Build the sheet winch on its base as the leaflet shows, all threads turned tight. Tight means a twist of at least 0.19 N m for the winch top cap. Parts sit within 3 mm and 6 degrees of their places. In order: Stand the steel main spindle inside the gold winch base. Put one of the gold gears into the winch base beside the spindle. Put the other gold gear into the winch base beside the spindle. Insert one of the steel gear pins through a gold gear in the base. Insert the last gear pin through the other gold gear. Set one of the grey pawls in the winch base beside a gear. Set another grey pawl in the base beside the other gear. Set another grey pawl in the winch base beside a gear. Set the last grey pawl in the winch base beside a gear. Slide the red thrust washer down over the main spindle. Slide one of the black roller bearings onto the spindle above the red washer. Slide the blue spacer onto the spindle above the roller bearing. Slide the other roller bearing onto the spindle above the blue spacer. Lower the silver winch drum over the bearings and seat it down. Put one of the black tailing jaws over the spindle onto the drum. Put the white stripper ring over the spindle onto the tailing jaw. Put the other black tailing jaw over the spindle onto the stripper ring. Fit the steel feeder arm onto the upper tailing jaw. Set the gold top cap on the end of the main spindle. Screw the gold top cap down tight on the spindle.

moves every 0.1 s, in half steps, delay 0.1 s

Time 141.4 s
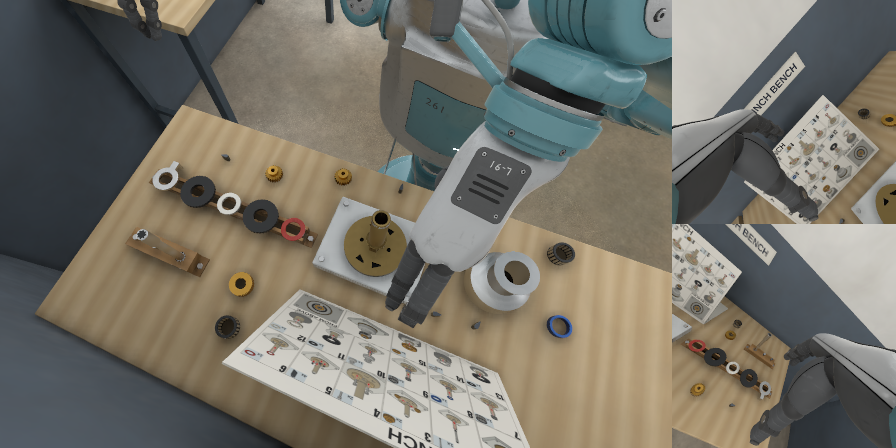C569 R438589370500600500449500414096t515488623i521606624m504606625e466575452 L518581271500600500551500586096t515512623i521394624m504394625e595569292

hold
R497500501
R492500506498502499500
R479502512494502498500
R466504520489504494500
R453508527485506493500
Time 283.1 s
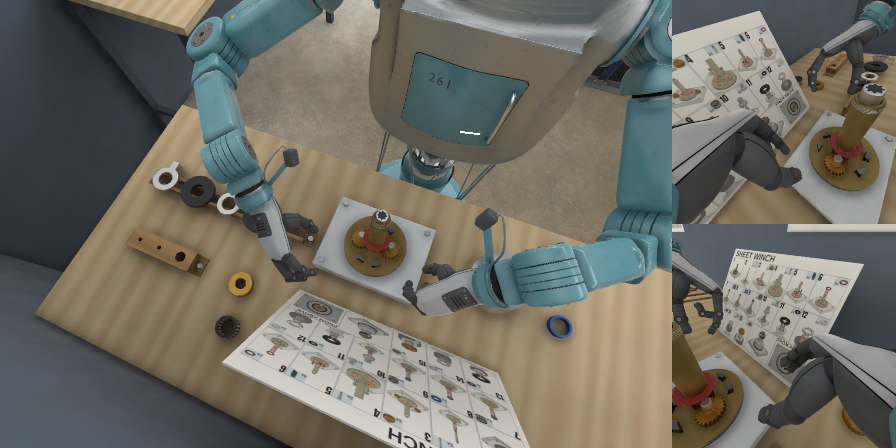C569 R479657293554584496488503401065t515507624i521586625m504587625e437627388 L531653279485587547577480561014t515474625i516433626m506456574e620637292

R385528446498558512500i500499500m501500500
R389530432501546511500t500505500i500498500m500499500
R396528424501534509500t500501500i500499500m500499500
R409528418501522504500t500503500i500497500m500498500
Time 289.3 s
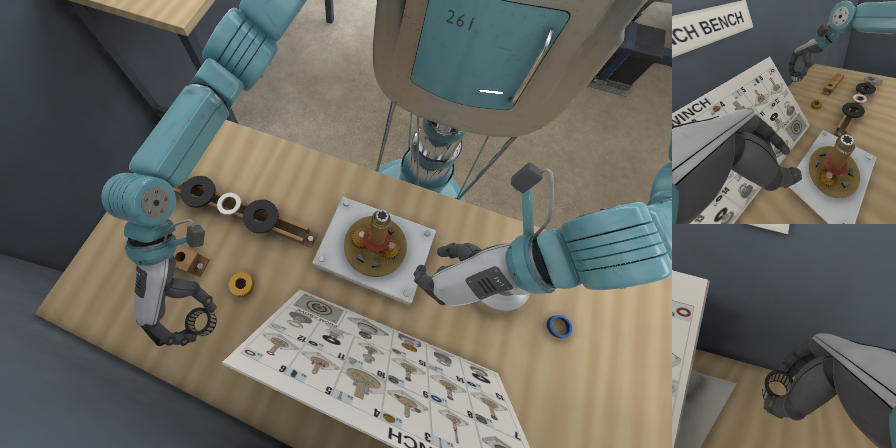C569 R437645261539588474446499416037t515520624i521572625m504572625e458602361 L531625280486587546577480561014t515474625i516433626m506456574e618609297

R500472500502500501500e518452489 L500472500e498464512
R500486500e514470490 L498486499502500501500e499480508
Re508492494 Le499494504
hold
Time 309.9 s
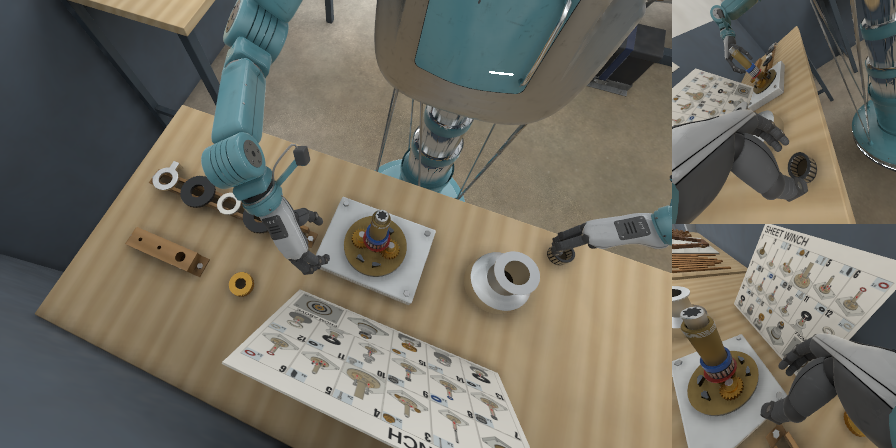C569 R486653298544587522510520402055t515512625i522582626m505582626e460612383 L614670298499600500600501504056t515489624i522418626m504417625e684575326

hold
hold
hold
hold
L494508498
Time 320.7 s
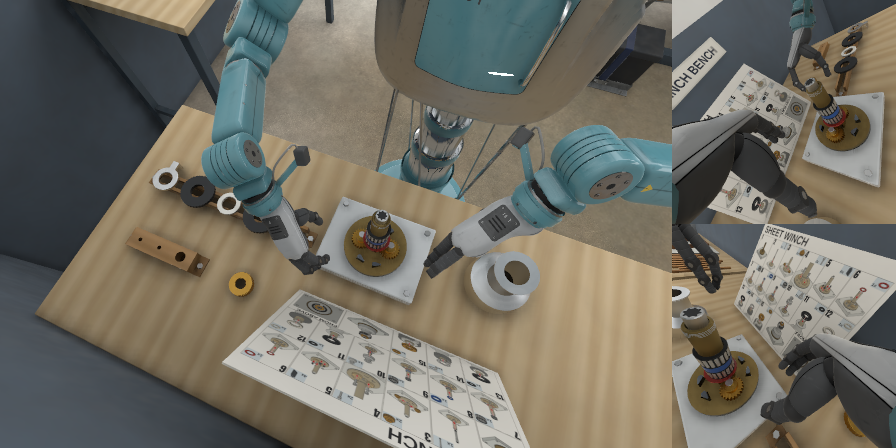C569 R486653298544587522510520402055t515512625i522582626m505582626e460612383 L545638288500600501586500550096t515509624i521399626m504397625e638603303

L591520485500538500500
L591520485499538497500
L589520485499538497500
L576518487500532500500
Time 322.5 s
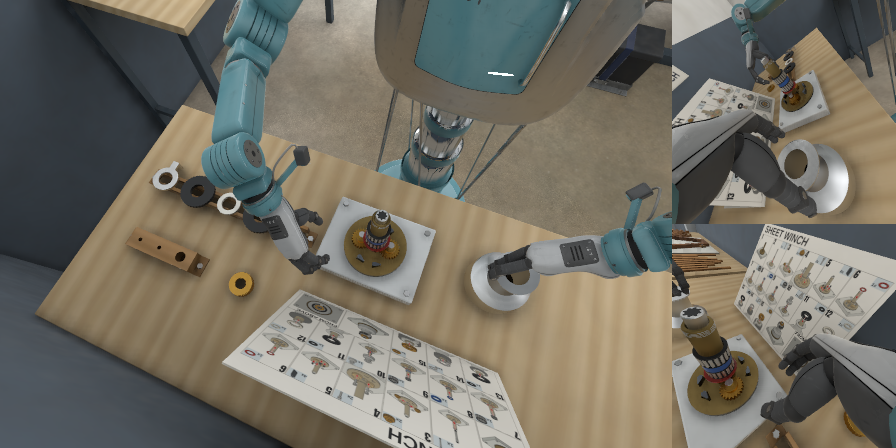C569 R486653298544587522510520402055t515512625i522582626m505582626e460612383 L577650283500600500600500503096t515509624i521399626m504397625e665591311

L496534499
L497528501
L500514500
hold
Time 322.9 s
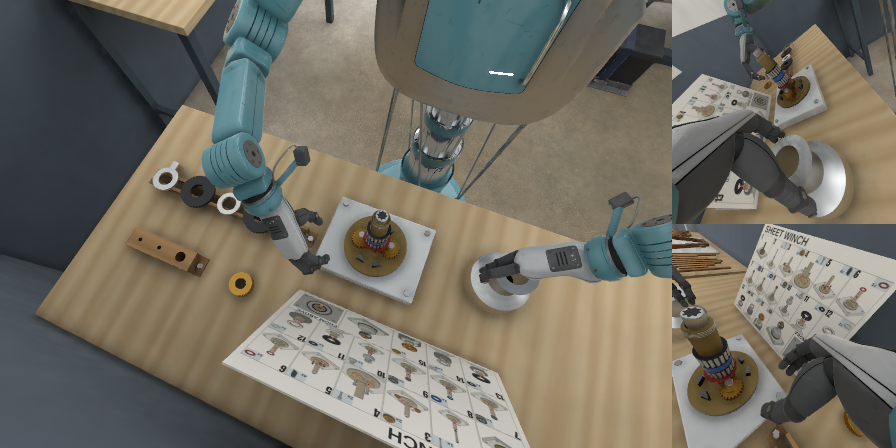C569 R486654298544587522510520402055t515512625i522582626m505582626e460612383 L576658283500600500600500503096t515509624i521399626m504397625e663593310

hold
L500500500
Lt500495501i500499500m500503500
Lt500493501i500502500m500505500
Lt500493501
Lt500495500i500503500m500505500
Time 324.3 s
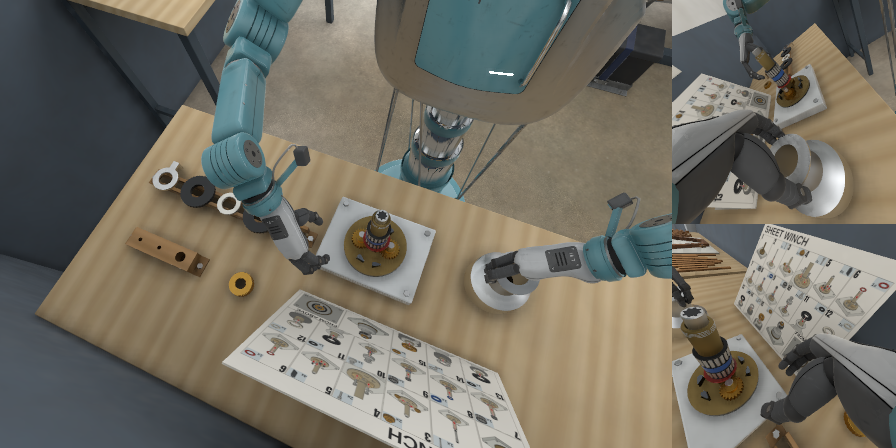C569 R486653298544587522510520402055t515512625i522582626m505582626e460612383 L576658283500600500600500503074t515500624i521408625m504413625e663593310

Li500506500m500501500
Lm500499500
Lt500493501i500504501m500503500
Lt501474500i499515500m500509499
Lt502457494i499527497m500515497
Lt503453491i499531495m501516496
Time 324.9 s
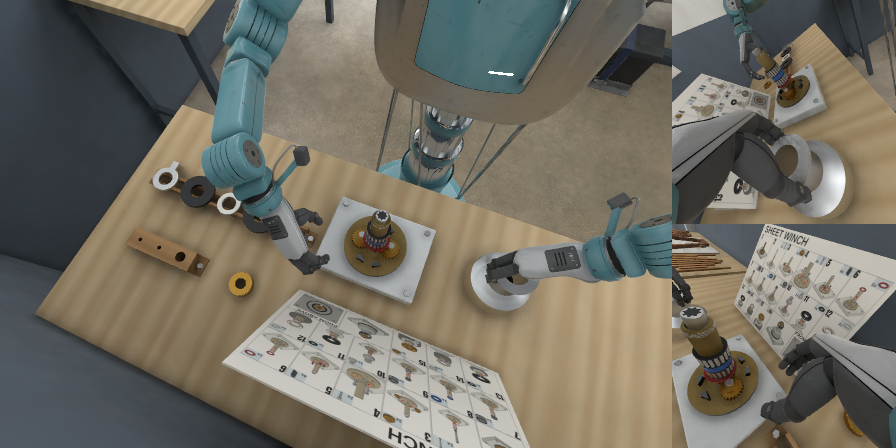C569 R486653298544587522510520402055t515512625i522582626m505582626e460612383 L576658283500600500600500503067t515497625i521413626m504416625e663593310

L500496500500498500500t503453490i499533494m501517496
L498482499
L491462501500496500500
L477438505500488500500
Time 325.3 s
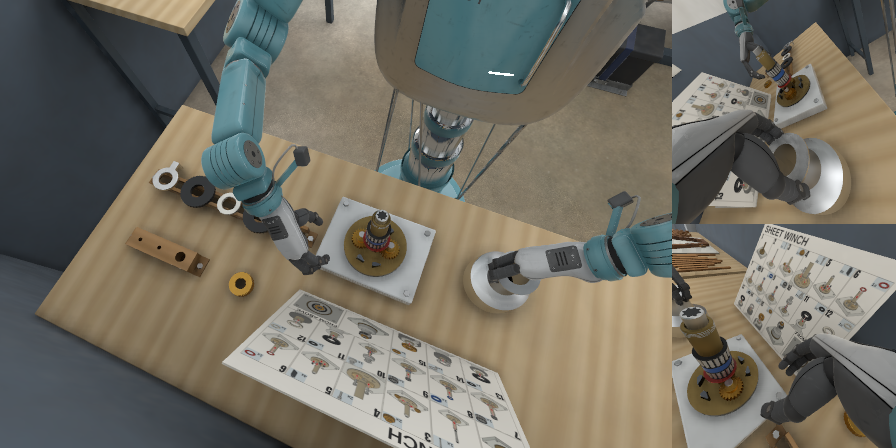C569 R486654298544587522510520402055t515512625i522582626m505582626e460612383 L576657283501600500600499504062t515494625i521416625m504419624e663593310

L461422510499478502500
L448408517499470502500
L441402521500464500500
L437402519500462500500
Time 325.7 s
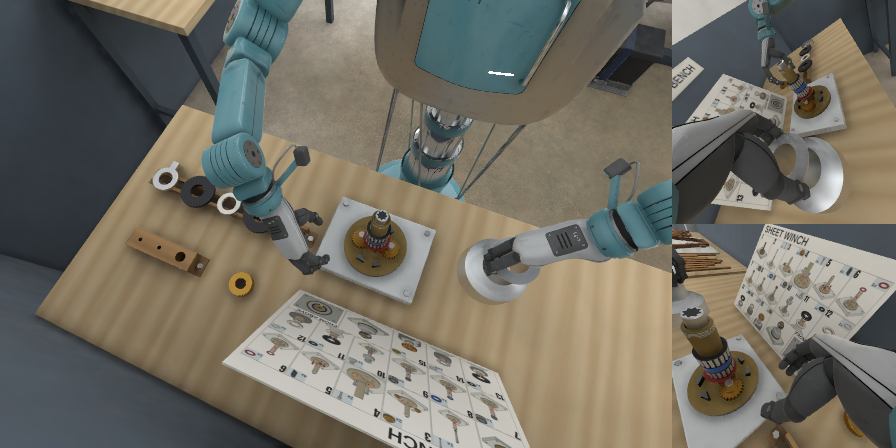C569 R486653298544587522510520402055t515512625i522582626m505582626e460612383 L567641285500600500598500521062t515494625i521416625m504419624e661591308

L437406519500462500500
L437406519499462502500
L437406519499462502500
L432410522500464500500
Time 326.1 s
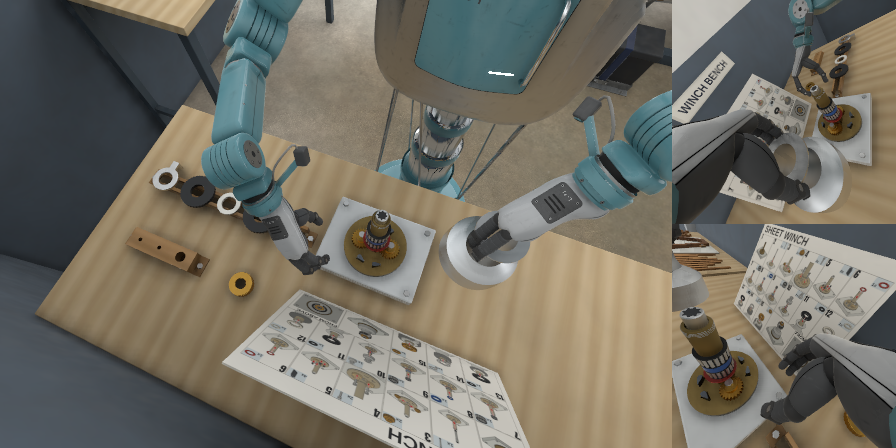C569 R486654298544587522510520402055t515512625i522582626m505582626e460612383 L554621289500600500588500547062t515494625i521416625m504419624e648592300

L427416525500466500500
L418430526500468500500
L410444530500474500500
L403464532500482500500
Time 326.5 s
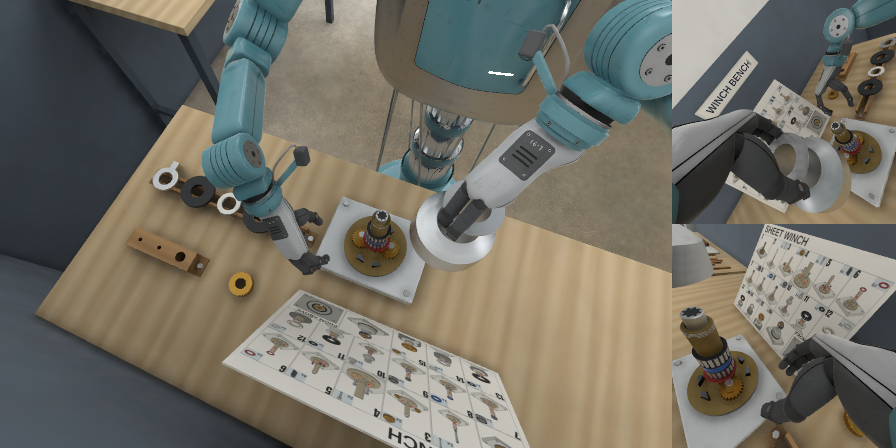C569 R486654298544587522510520402055t515512625i522582626m505582626e460612383 L538606294501600500574499567062t515494625i521416625m504419624e623589292

L401480533499488502500e389476506
L413496528499492502500e417466504
L429506523e443458500
L453514514e471466499
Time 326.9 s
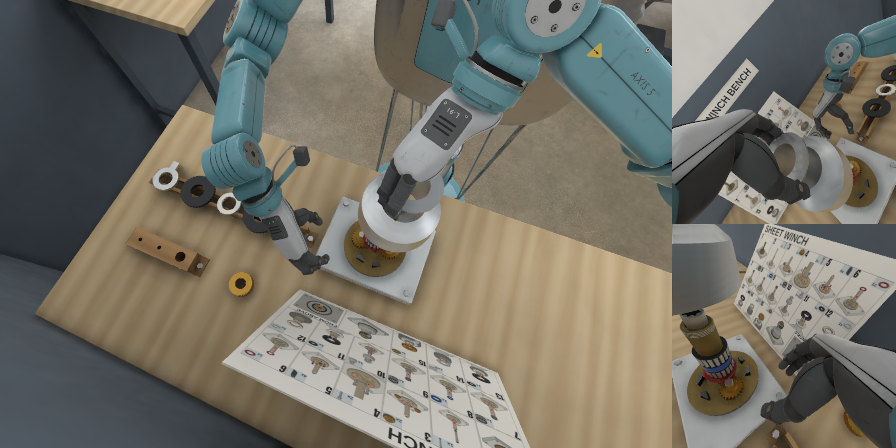C569 R486654298544587522510520402055t515512625i522582626m505582626e460612383 L520603300501600500568499573061t515494625i521416625m504419624e600584293

L474518508e487486500
L491518503e500502500
L499514502e504508501
L503506499e504504499
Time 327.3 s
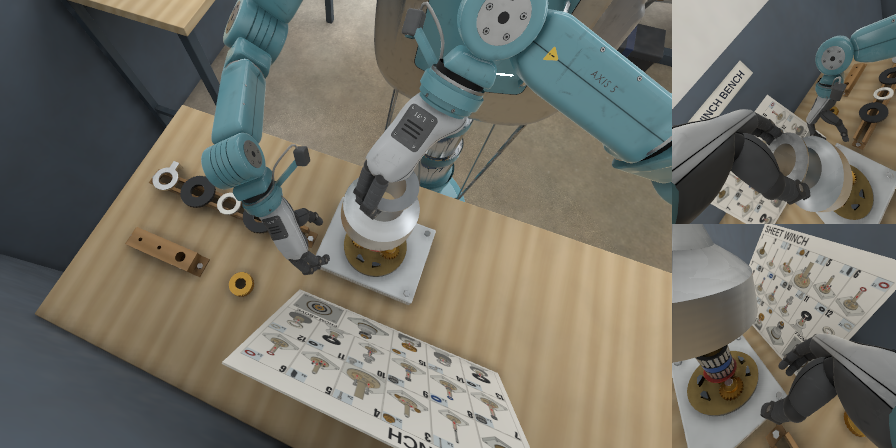C569 R486654298544587522510520402055t515512625i522582626m505582626e460612383 L513607302500600500568500573061t515494625i521416625m504419624e595580293

Le503500499
L500496500
hold
hold
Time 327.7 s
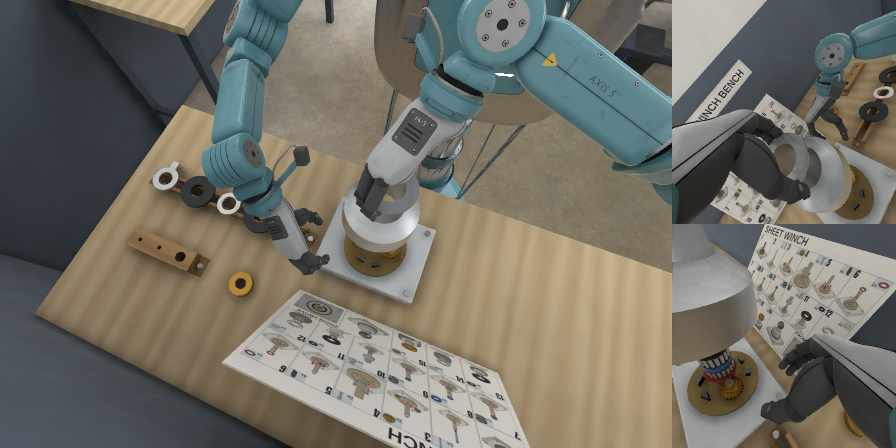C569 R486654298544587522510520402055t515512625i522582626m505582626e460612383 L514608302500600500568500573061t515494625i521416625m504419624e596581293

hold
L501508504499500496500
L500522506499500491500
L498540506501500492500
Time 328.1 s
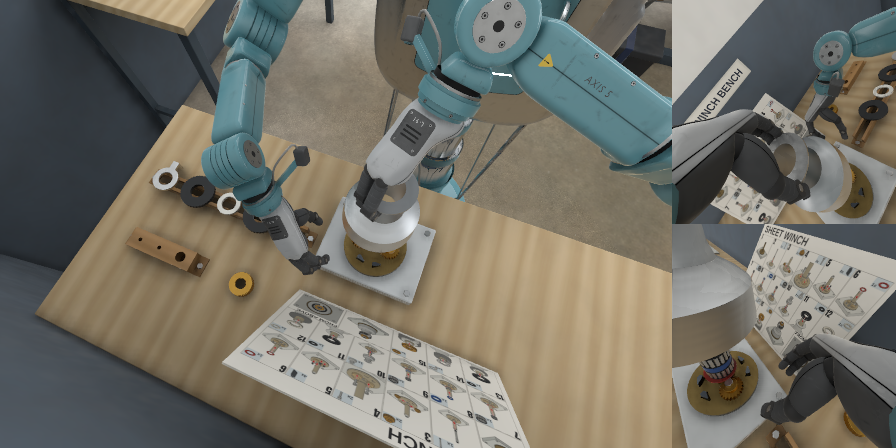C569 R486654298544587522510520402055t515512625i522582626m505582626e460612383 L514610302502600500568499573061t515494625i521416625m504419624e595581293

L499554504500500494500
L501564503
L502562501
L500550500
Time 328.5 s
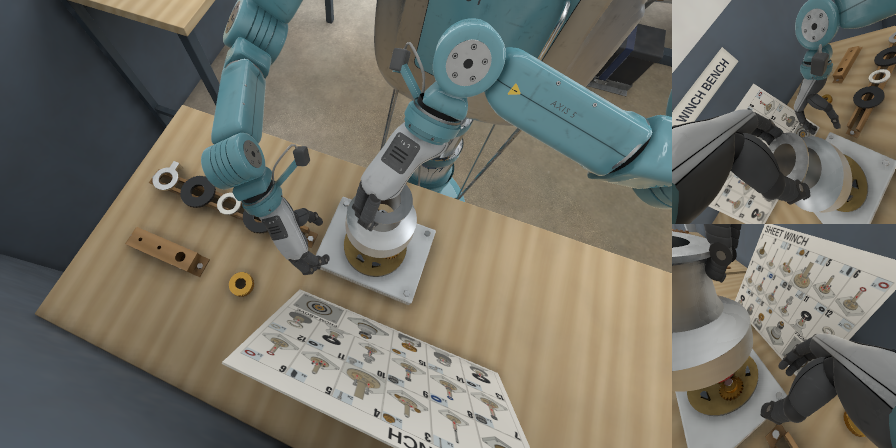C569 R486654298544587522510520402055t515512625i522582626m505582626e460612383 L514620303506600500568496573061t515494625i521416625m504419624e595586295

L500536500e507512504
L500524500e504506501
L500518500e501506503
hold
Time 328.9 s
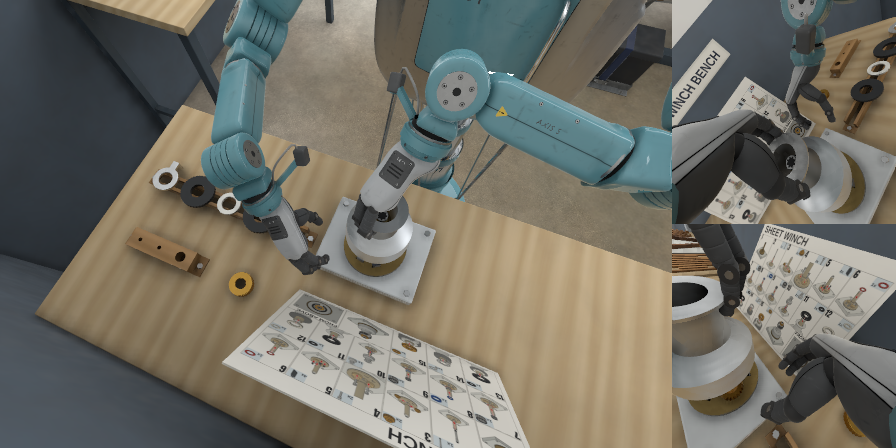C569 R486654298544587522510520402055t515512625i522582626m505582626e460612383 L514630303506600500568496573061t515494625i521416625m504419624e596590296

L500498500
hold
hold
Lt502455490i499529495m500514498
hold
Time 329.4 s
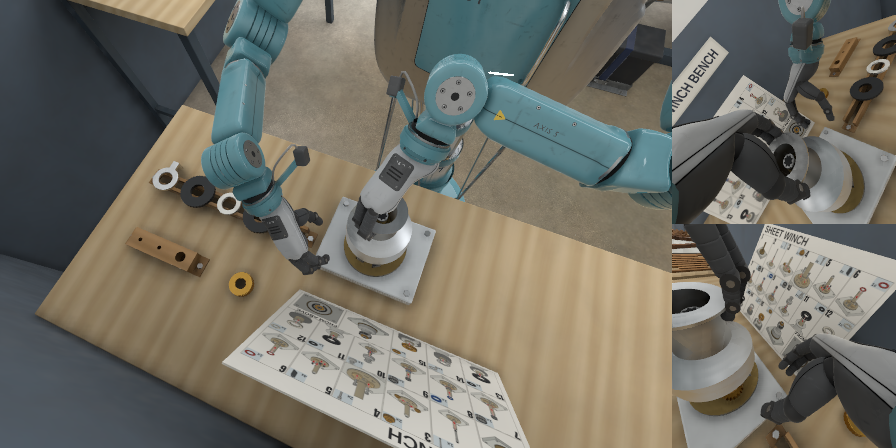C569 R486654298544587522510520402055t515512625i522582626m505582626e460612383 L514631303506600500568496573061t515494625i521416625m504419624e597591296

hold
L500498500
L500502500
L500508500
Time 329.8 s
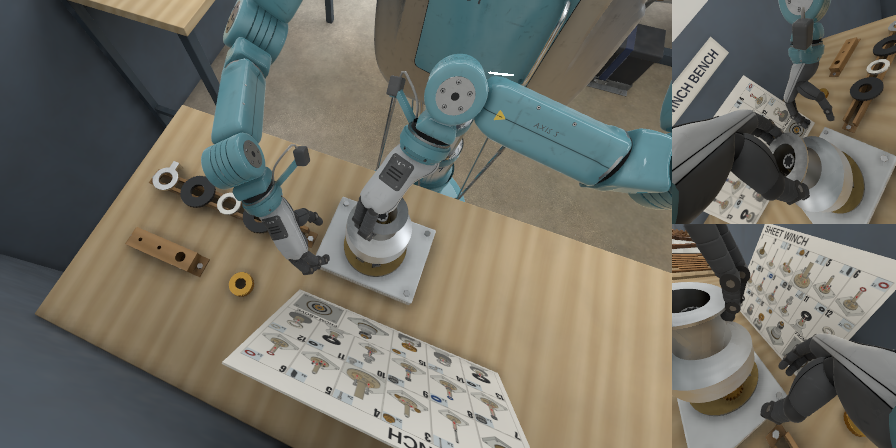C569 R486654298544587522510520402055t515512625i522582626m505582626e460612383 L514631303506600500568496573061t515494625i522416625m504419625e597591296

L500508500499500497500
L499508502
L499508502500500500500
L499510502
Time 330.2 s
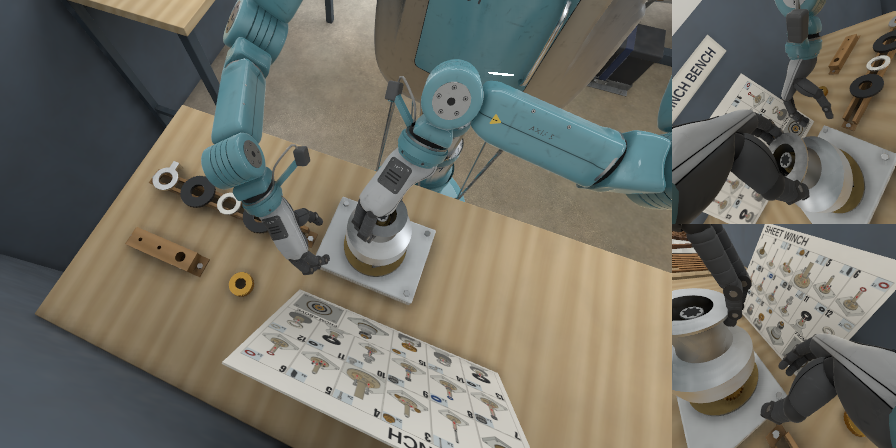C569 R486654298544587522510520402055t515512625i522582626m505582626e460612383 L514633302507600499568496573061t514494625i522416625m504419625e596591297

L500512500
L502514501
L502516501t505455490
L502520501
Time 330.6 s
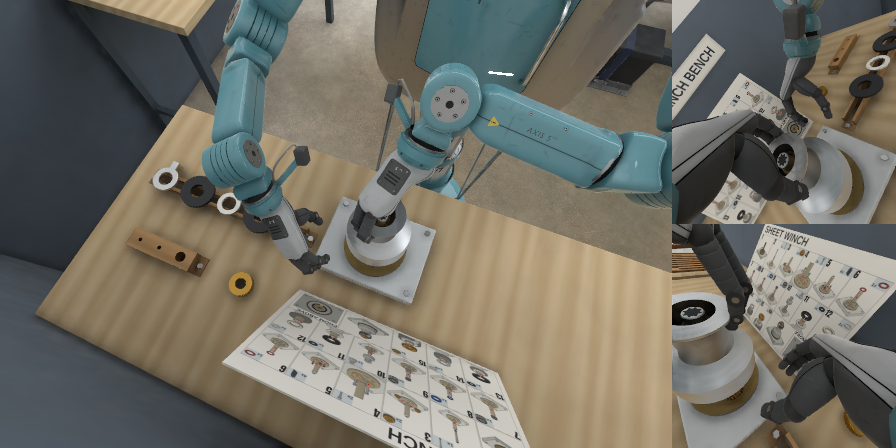C569 R486653298544587522510520402055t515512625i522582626m505582626e460612383 L513635303506600499568496573061t514493625i522417625m504419625e597592297

L502520501
L503520503
L505522504t504461491i498529495m501515497
L505524504
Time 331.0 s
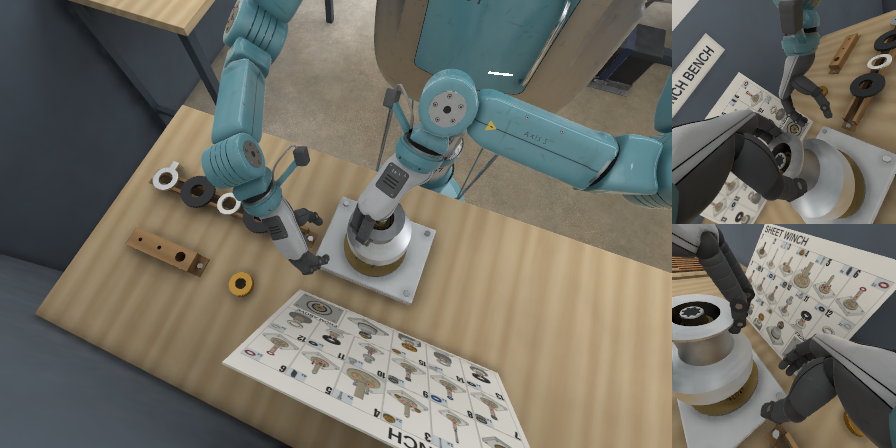C569 R486654298544587522510520402055t515512625i522582626m505582626e460612383 L513637302505600498568497573056t515489624i522417624m503419625e597593298

L507526504
L507526504
L507526504
L505528504
